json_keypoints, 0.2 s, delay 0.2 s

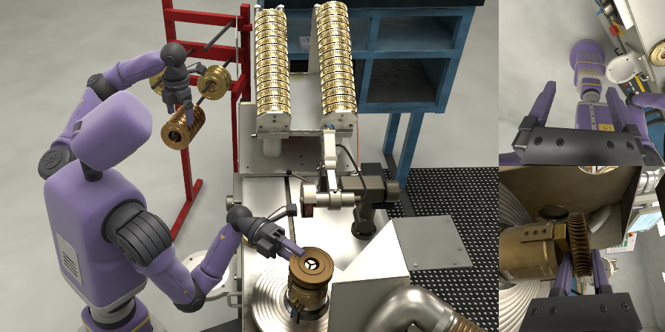R 288 -387 166, 3 -100 3, 1 3 100, 24. L 378 111 263, 0 0 -100, 0 -100 0, 68. Camera -289 -805 1027, 54 53 -65, 70 -72 -1
{"right": {"points": [284.2, -267.1, 163.5, 287.4, -387.5, 144.5, 287.7, -386.4, 188.5]}, "left": {"points": [378.3, 110.4, 382.6, 378.2, 66.8, 262.4, 378.0, 154.8, 262.7]}}

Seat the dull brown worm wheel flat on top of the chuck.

{"right": {"points": [283.8, -266.4, 163.9, 287.1, -387.0, 137.2, 287.5, -385.6, 196.2]}, "left": {"points": [377.6, 111.5, 382.8, 377.6, 67.7, 262.7, 377.5, 155.7, 262.9]}}
